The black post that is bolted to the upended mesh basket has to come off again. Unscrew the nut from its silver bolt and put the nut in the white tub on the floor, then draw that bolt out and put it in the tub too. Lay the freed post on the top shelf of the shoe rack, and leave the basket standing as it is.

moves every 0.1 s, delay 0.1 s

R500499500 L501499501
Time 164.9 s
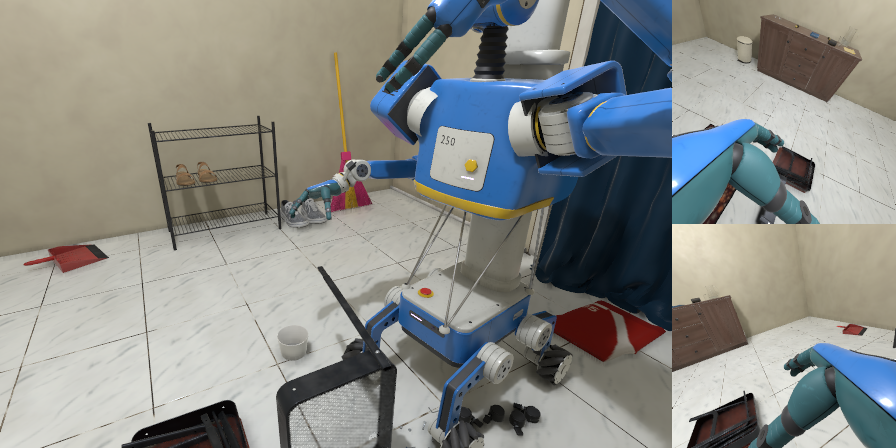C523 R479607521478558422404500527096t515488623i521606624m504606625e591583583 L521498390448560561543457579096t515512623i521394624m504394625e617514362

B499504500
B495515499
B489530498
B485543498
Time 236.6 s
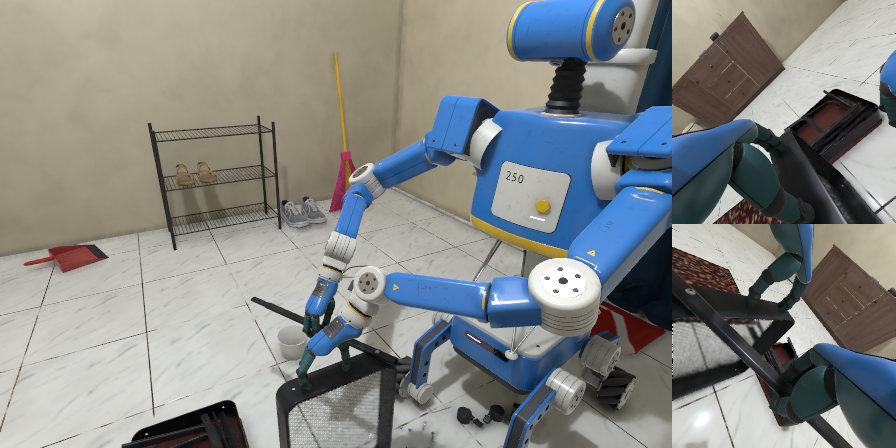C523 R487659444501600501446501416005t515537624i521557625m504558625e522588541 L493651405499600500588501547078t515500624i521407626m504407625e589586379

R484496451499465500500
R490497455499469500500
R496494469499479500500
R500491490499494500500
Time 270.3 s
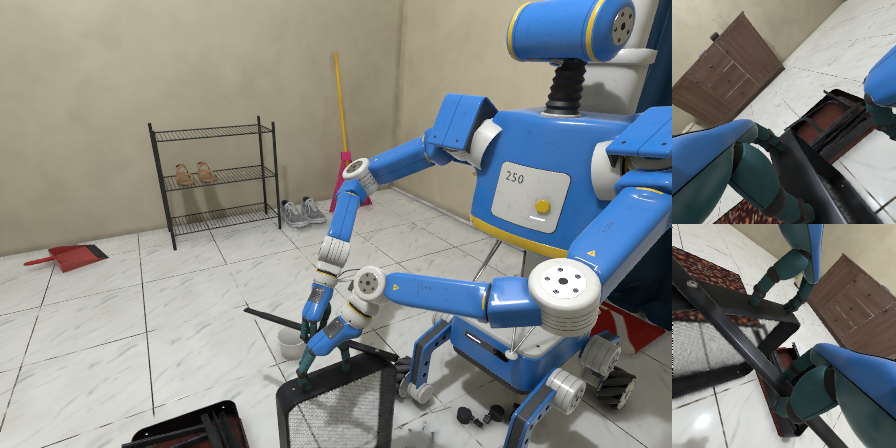C523 R486661442500600501452501412006t515537624i521557625m504558625e517583538 L493651405499600500588501547079t515500624i521407626m504407625e589586379

R486495456499469500500
R492495459499472500500
R498492476499484500500
R501488497499498500500
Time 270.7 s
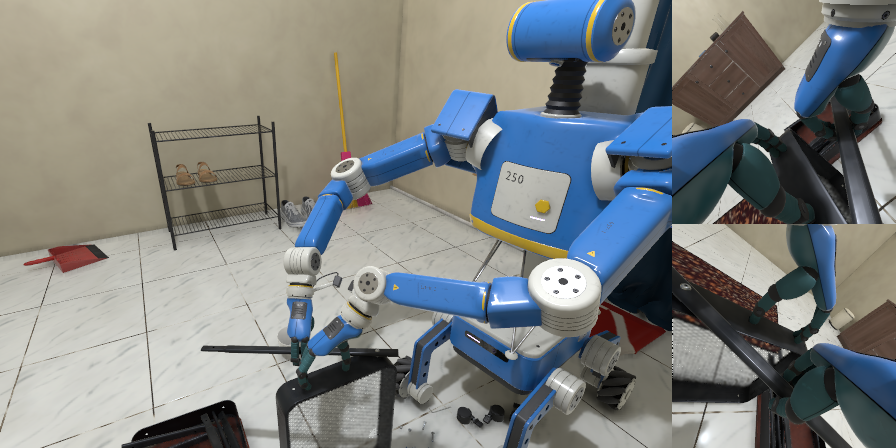C523 R479659423500600500496500400007t515536624i521558625m504558625e510580515 L493651405499600500588501547079t515500624i521407626m504407625e589586379

R503490522500514501500
R507495537500525500500
R514499545500532499500t500500501e512497552
R519500546500534499500e525515554
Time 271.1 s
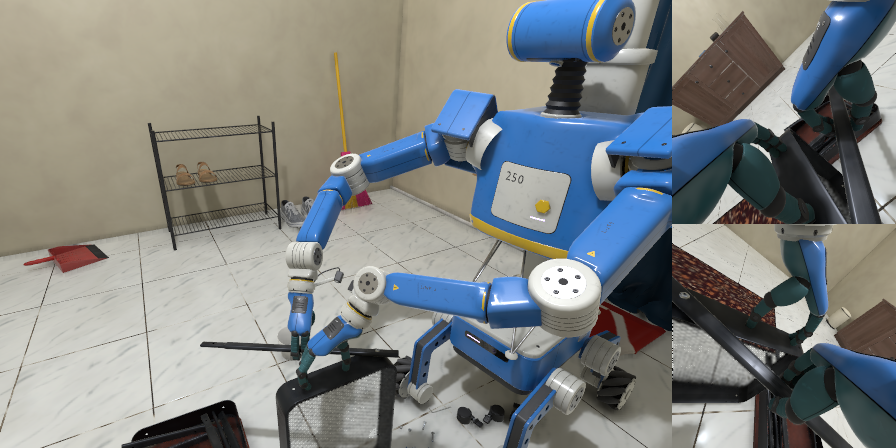C523 R480656430500600500481500402007t515536624i521559625m504558625e510576524 L493651405499600500588501547079t515501624i521407626m504407625e589586379

R524500546500536500500e533525552
R533499547500540500500e540528548
R544499548500546500500t500502499e547534543
R553499543500549500500i499498500
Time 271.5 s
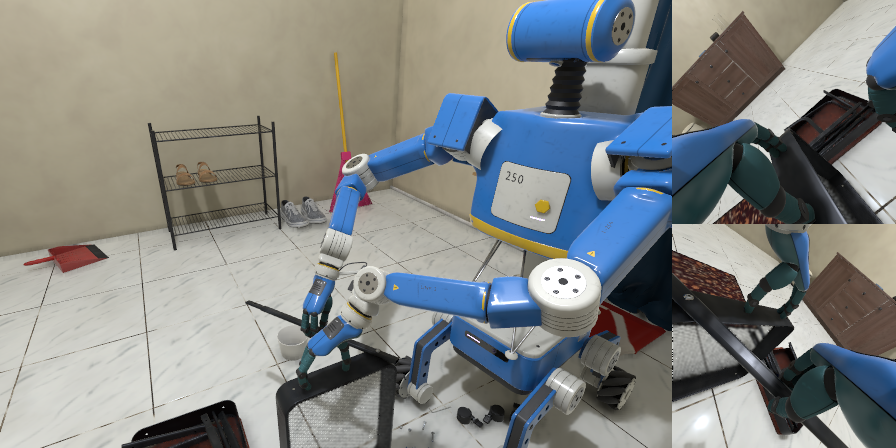C523 R490656448501600500438500421009t515535625i521559626m504558625e521583545 L493651405499600500588501547079t515501624i521407626m504407625e589586379

R555499534501547501500
R551499523501540501500t500502499
R540501513501530500500i500497499
R520513505501514500500t500503499
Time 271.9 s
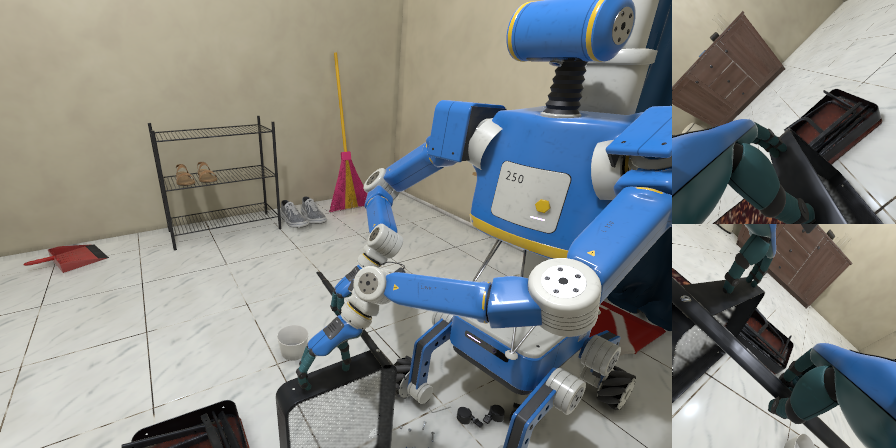C523 R510656462500600499404500471009t515534625i521559626m504558625e539598553 L493651405499600500588501547079t515500624i521407626m504407625e589586379

R499521499501498500500
R476517493501482500500t500503499e482485501
R460506485501471500500e467470501
R449498475500462500500i500501500
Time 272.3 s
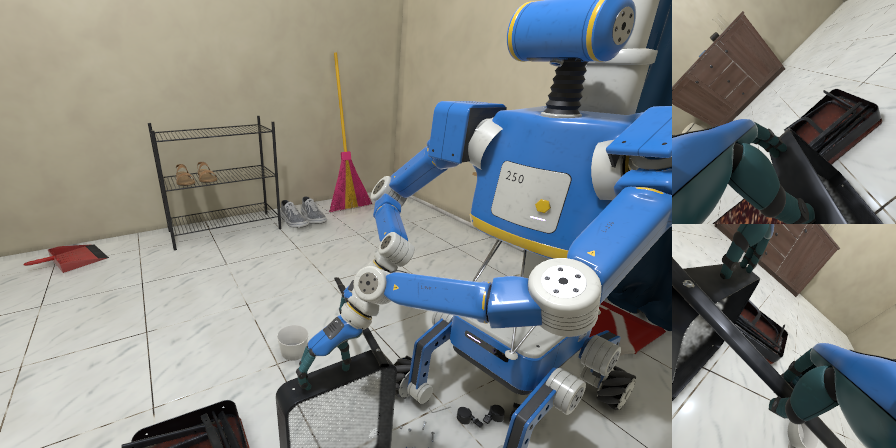C523 R512662462500600500403500474006t515536624i521556625m504558625e542601552 L493651405499600500588501547079t515500624i521407626m504406625e589586379

R449495470500460499500
R465495479499473500500
R485496491499488500500t500500501
Rt500499501
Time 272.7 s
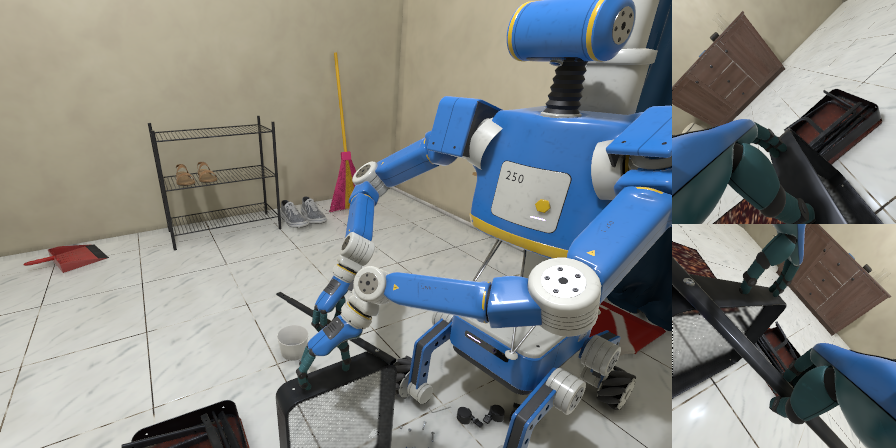C523 R494661453500600500425500434005t515537624i521557625m504558625e527589548 L493651405499600500588501547079t515501624i521407626m504407625e589586379

R500498499
R500499499
R491499487500490500500
R477499469501473499500
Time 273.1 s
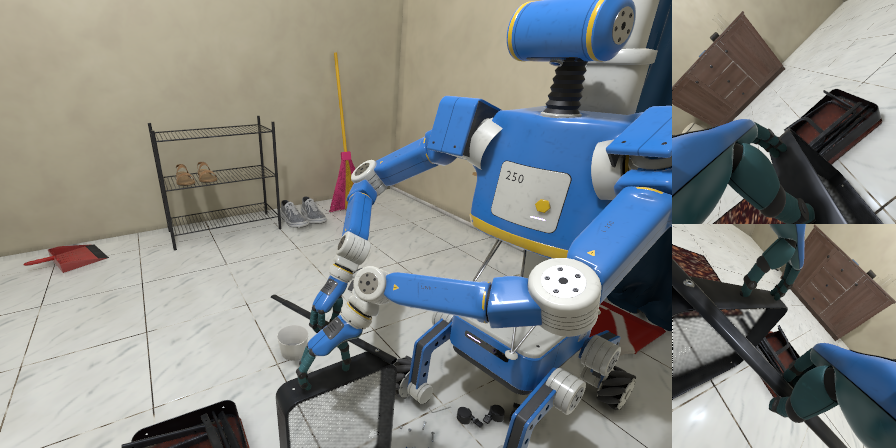C523 R493661453500600500426500432006t515536625i521557625m504558625e527588548 L493651405499600500588501547079t515501624i521407626m504407625e589586379

R468497455500463500500
R471495453499463500500
R480495457499468500500
R485495458500470500500
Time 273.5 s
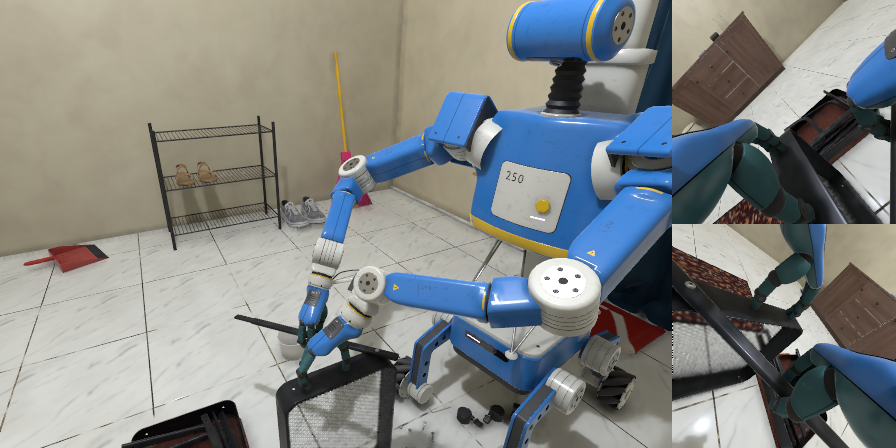C523 R484661439501600500459500409007t515536625i521557625m504558625e515580534 L493651405499600500588501547079t515501624i521407626m504407625e589586379

R490496458500471501500
R495494466499477500500
R499489485499490500500t501500499
R501488508500505500500
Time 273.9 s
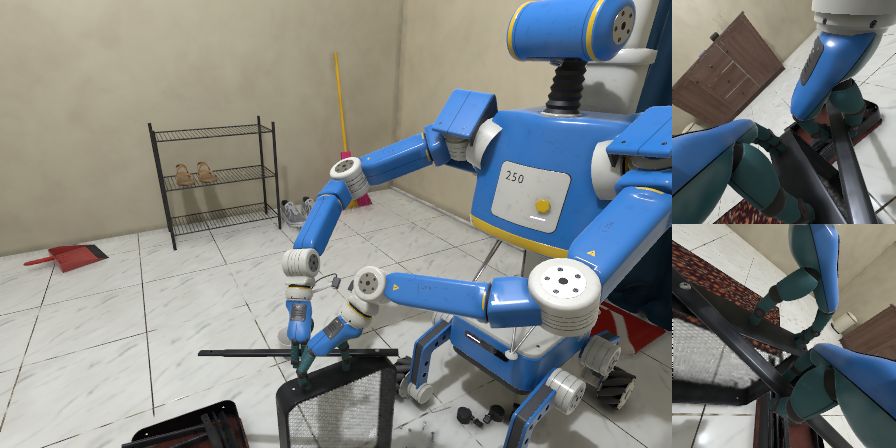C523 R480659423500600500495500400007t515536625i521557625m504558625e510579516 L493651405499600500588501547079t515501624i521407626m504407625e589586379

R505492529501519500500
R510498541500527500500e509497548
R517499545500532500500t500501500e522515556
R520499545500534500500e532527555
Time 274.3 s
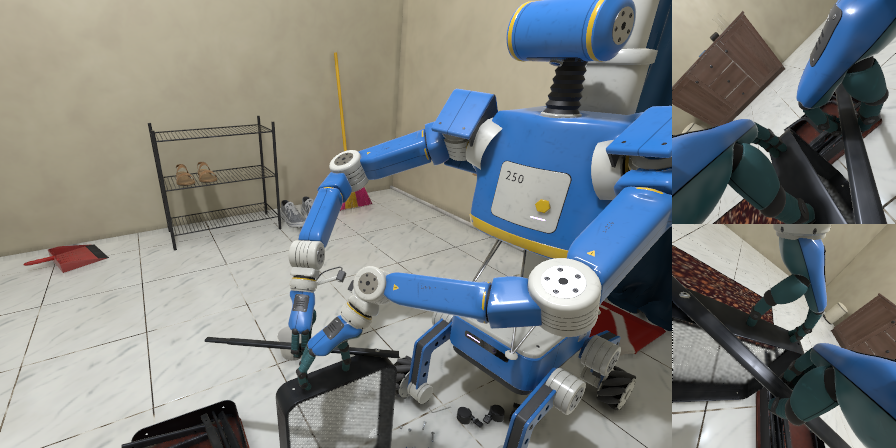C523 R481656431500600500477500403008t516535624i521558625m504558625e510575526 L493651405499600500588501547079t515501624i521407626m504407625e589586379

R526499546500538500500t499502500i501499500
R537499548500543500500e544531546
R548499546500547500500e550537538
R555499540500548501500t500503500e550542524
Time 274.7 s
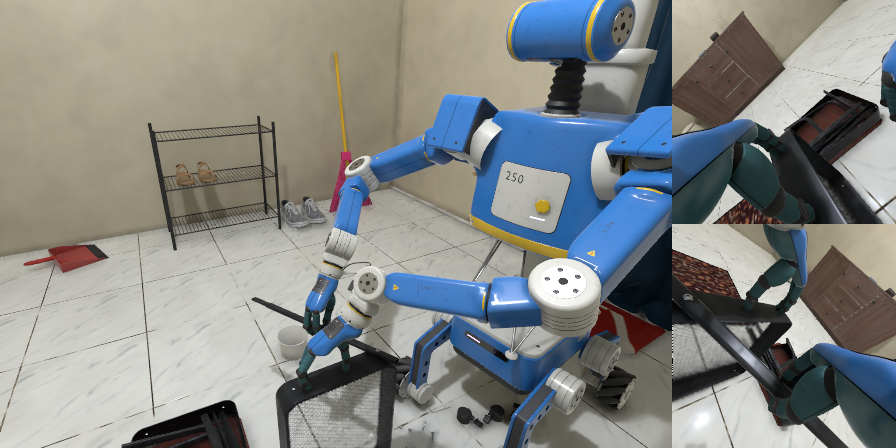C523 R492657450501600500433501426009t515535624i522559626m504558625e524585547 L493651405499600500588501547079t515501624i521407626m504407625e589586379

R555499530500544501500i499498500
R549499519501537500500
R532506509501524500500i499497499
R512519502501508500500t500503499
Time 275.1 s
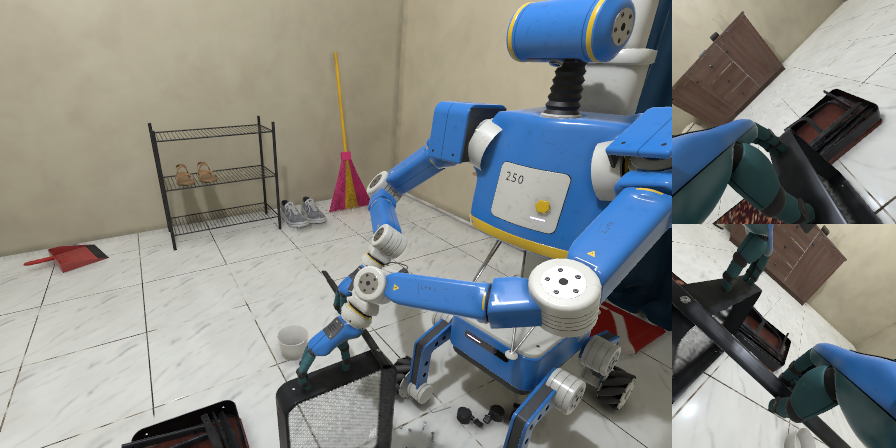C523 R511656462500600499403499475008t515535625i521559626m504558625e541600553 L493651405499600500588501547079t515500624i521407626m504406625e589586379

R488523496501491500500
R469514490501477499500
R455502482501466499500t500502499e461466499
R448496472500459499500i500501500e452459490
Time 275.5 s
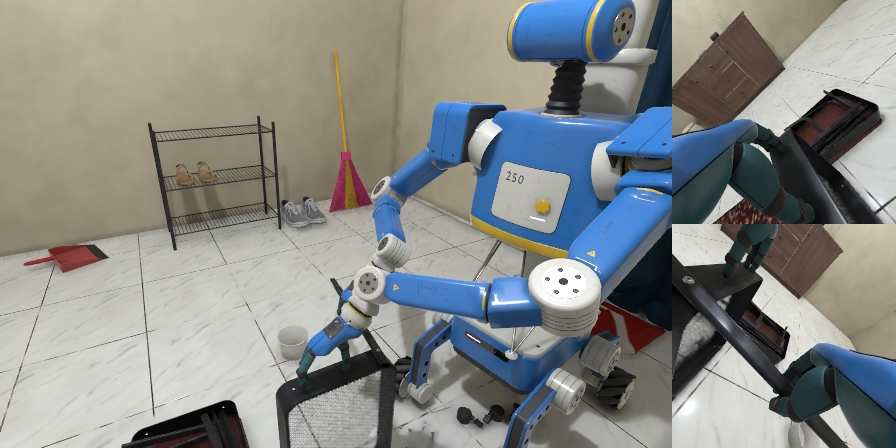C523 R510663462500600500404500470005t515537624i521556625m504558625e542601552 L493651405499600500588501547079t515500624i521407626m504406625e589586379

R448495462500456500500e450460477
R452494454499454500500t500499500
R459493450499456500500
R469493452499462500500
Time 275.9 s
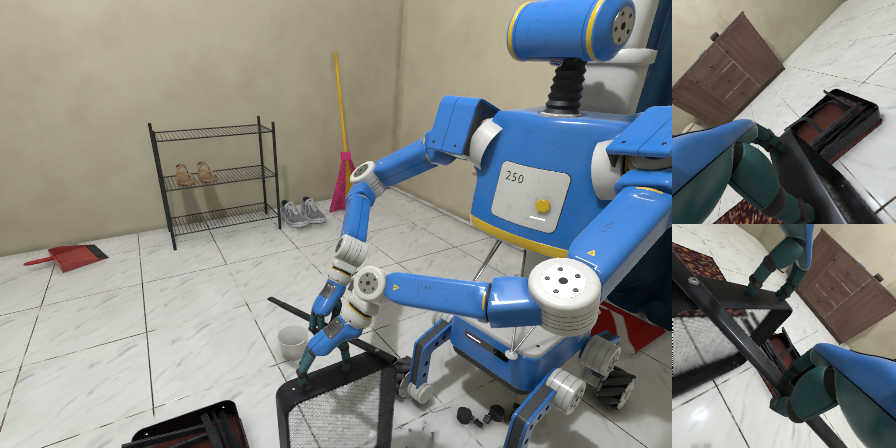C523 R491662449500600501436501424005t515538624i521557625m504558625e523587544 L493651405499600500588501547079t515500624i521407626m504406625e589586379

R478493454499467500500t500499500
R485494456499469500500
R489494457499470500500
R495494465499476500500
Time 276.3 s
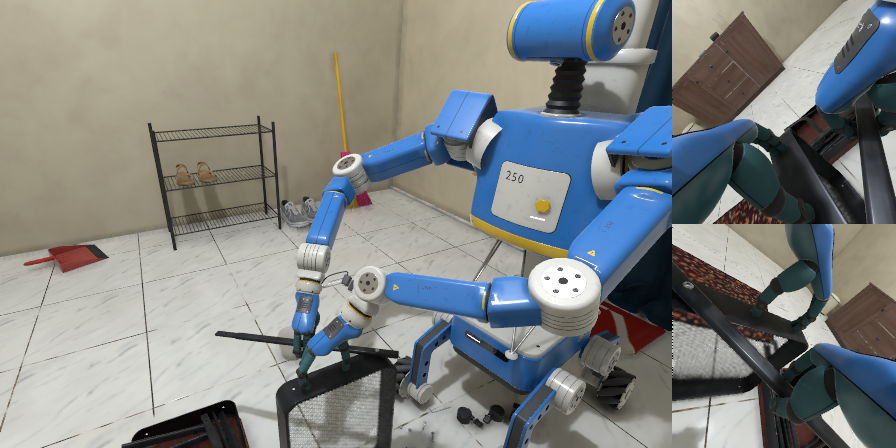C523 R481660431500600500477500403007t515536624i521557625m504558625e511578525 L493651405499600500588501547079t515500624i521407626m504406625e589586379

R499489484499489500500t500500501
R501488508500505500500
R504492530501520500500e501488537
R511498543501529500500t501501500e511499551
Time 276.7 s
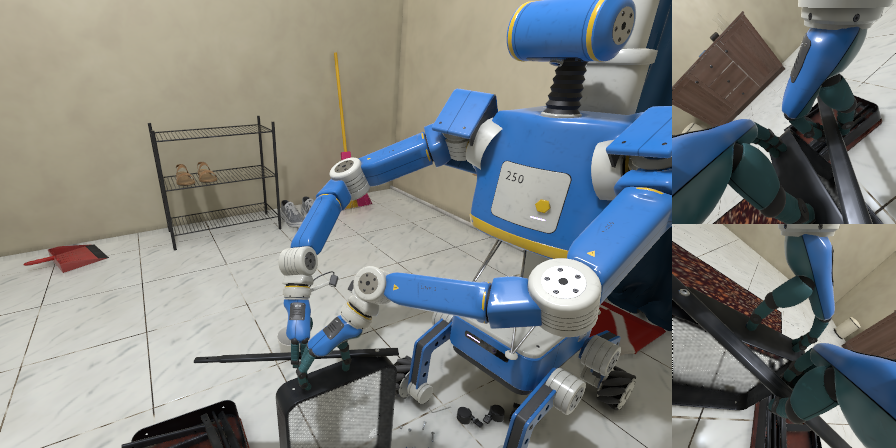C523 R480657424500600500494500400008t515535625i521558625m504558625e509577518 L493651405499600500588501547079t515501624i521407626m504407625e589586379

R518499547500534500500e525518558
R521499547499536500500t501502499e534526556
R529499548500540500500e540529551
R540499550500544500500t500503499e547533546
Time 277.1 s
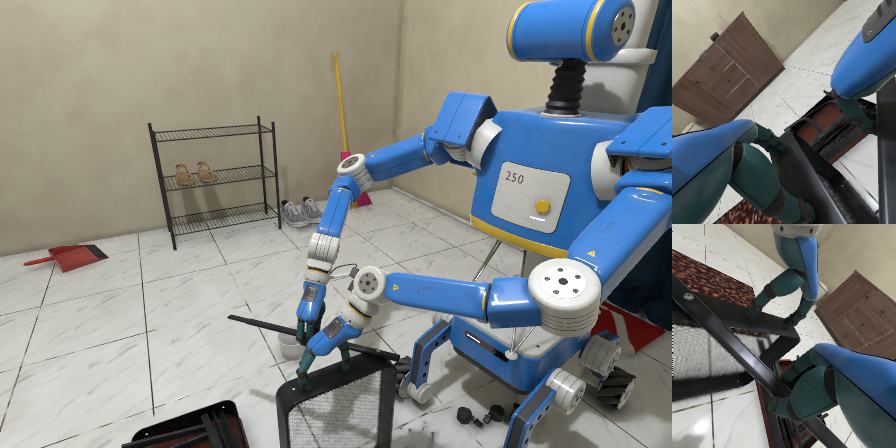C523 R485656441500600500454500411009t515534625i521559625m504558625e517581538 L493651405499600500588501547079t515501624i521407626m504407625e589586379

R550499545500547500500e552539535
R556500538500548500500t500503499e552543521
R553499527501543501500i501498500e544540505
R547499517501535500500
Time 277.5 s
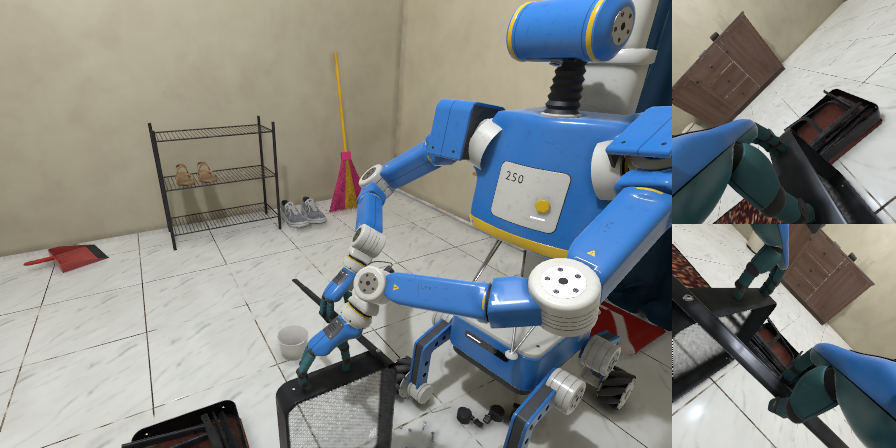C523 R503656459501600499412500453008t515535625i521559625m504558625e536595553 L493651405499600500588501547079t515501624i521407626m504407625e589586379

R528509508501521500500
R508522501501505500500t500503499
R484523495501488500500
R466511488501475500500i499498500
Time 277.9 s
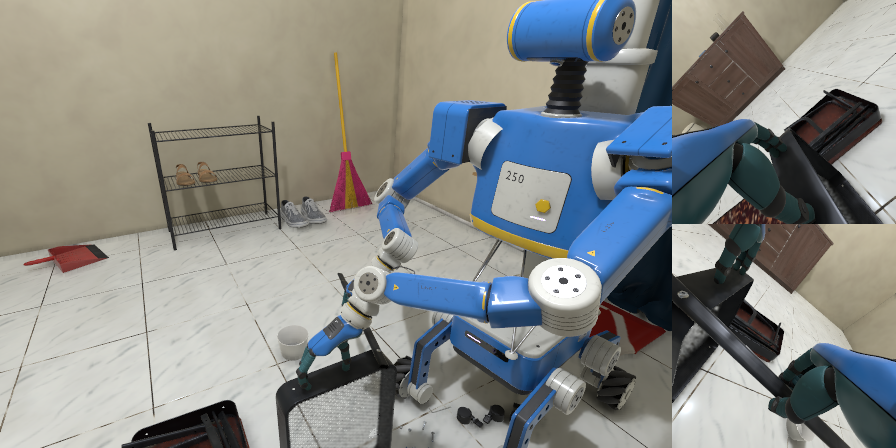C523 R515660463500600499401499483007t515536624i522558626m504558625e546605552 L493651405499600500588501547079t515500624i521407626m504406625e589586379

R453500479501465499500t500501500i499500500e457465497
R448496470500458499500e450460488
R458494474499466500500t500499500i500501500
R477495486
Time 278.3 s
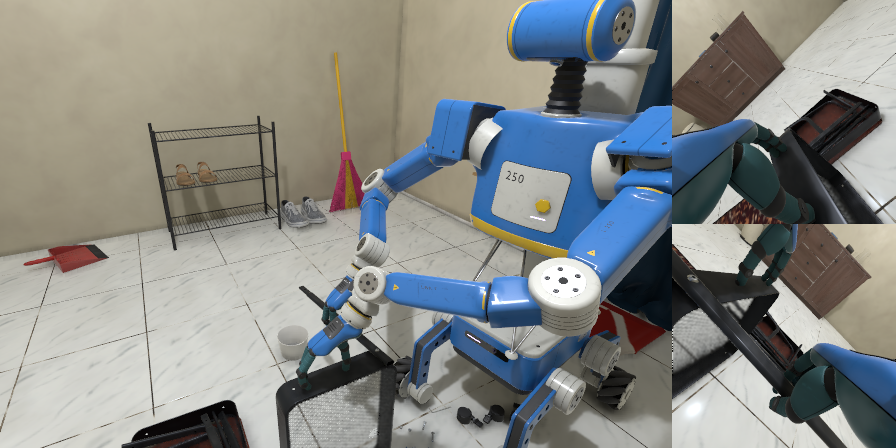C523 R499663456500600501417501445005t515537624i521557626m504558625e533594550 L493651405499600500588501547079t515500624i521407626m504406625e589586379

Rt500499500
hold
hold
R486498480501483500500t500500501
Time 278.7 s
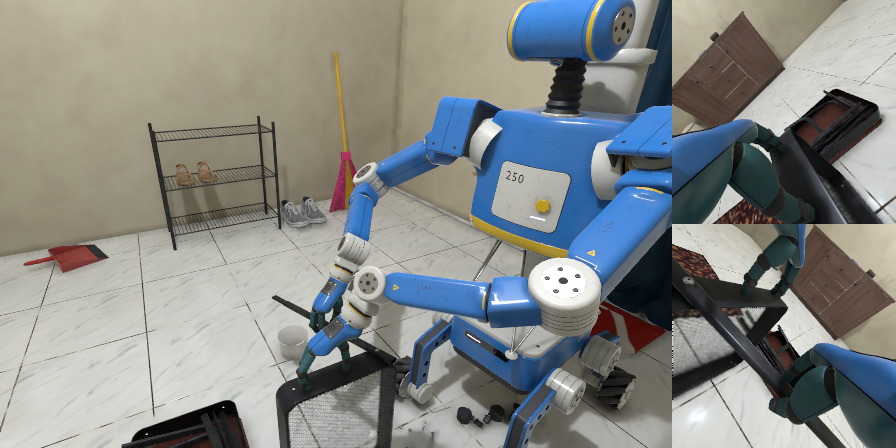C523 R493662453500600499426500433007t515536624i521558626m504558625e528590548 L493651405499600500588501547079t515501624i521407626m504407625e589586379

R472497461501466499500
R466494450500460500500
R474494452499464500500
R481494454499467500500
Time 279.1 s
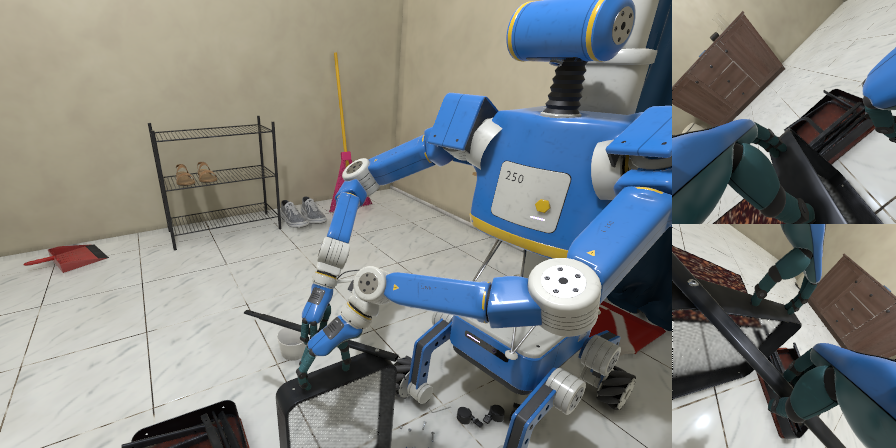C523 R485661441501600501453501412007t515535625i521558626m504558625e517583537 L493651405499600500588501547079t515501624i521407626m504407625e589586379

R486494456499470500500t500501499
R492495459499472500500
R498497472499481500500
hold
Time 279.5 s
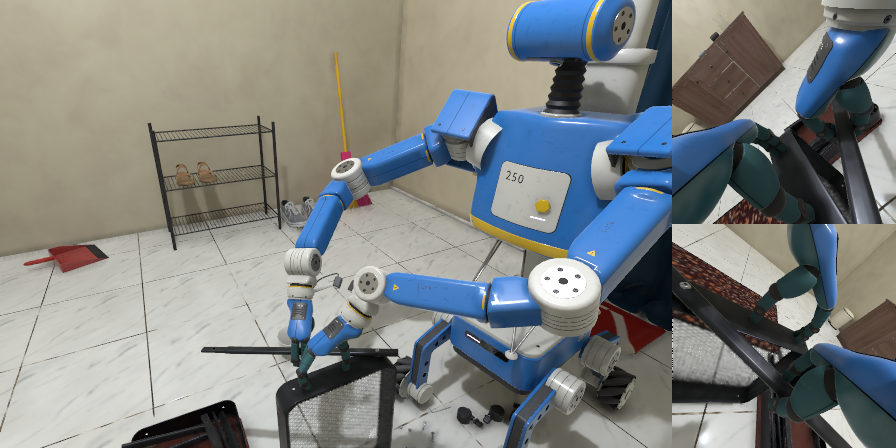C523 R480660425500600500492500400007t515536624i521558626m504558625e510580518 L493651405499600500588501547079t515501624i521407626m504407625e589586379

R500499498
hold
hold
Rt500489500i500511500m500511500
Rt500477500i500518500m500513500
